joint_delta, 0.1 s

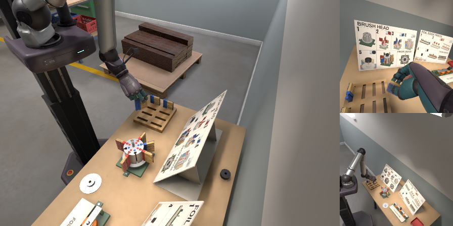R joints -41 55 -2 131 27 -47 39, 392 211 1049, 12 35 -93, 96 -30 1, 7, tips 15 36 124, 24 58 126, 6 57 125, -10 43 56, -22 42 51. Torso joints 968. Base. Camera 925 -215 1625, -46 54 -71, 74 67 3

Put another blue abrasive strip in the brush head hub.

R647501459507144473500493t502521492i498490496m500488494r500500500l501499500
